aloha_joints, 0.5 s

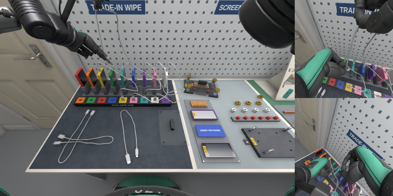R joints 118 0 -77 57 87 -77 45, 541 153 422, -7 20 -98, 93 36 1, 0, tips 18 40 107, 19 53 108, 7 44 64, -10 43 57, -22 42 52. L joints 126 65 -110 121 67 -61 108, 532 174 282, 28 -50 -82, -85 -53 4, 0, tips 9 -41 124, 18 -47 124, 6 -44 68, -10 -42 60, -22 -40 54. Torso joints 285. Base. Head 0 43. Camera 118 0 488, 67 0 -74, 0 -100 0
[2.204, 1.134, -1.922, 2.110, 1.176, -1.061, 1.892, 0.00, 0.009, -0.041, 0.124, 0.018, -0.047, 0.124, 0.006, -0.044, 0.068, -0.010, -0.042, 0.060, -0.022, -0.040, 0.054, 2.057, -0.003, -1.343, 1.000, 1.516, -1.349, 0.777, 0.00, 0.018, 0.040, 0.107, 0.019, 0.053, 0.108, 0.007, 0.044, 0.064, -0.010, 0.043, 0.057, -0.022, 0.042, 0.052, 0.285, 0.000, 0.000, 0.000, -0.001, 0.756]

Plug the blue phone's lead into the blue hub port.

[2.206, 1.132, -1.919, 2.109, 1.178, -1.066, 1.893, 0.15, 0.015, -0.026, 0.124, 0.015, -0.068, 0.125, 0.006, -0.044, 0.075, -0.010, -0.039, 0.065, -0.021, -0.039, 0.059, 2.062, -0.011, -1.342, 0.988, 1.514, -1.355, 0.781, 0.00, 0.019, 0.045, 0.104, 0.020, 0.048, 0.105, 0.007, 0.044, 0.064, -0.010, 0.043, 0.058, -0.022, 0.042, 0.052, 0.285, 0.000, 0.000, 0.000, 0.000, 0.755]
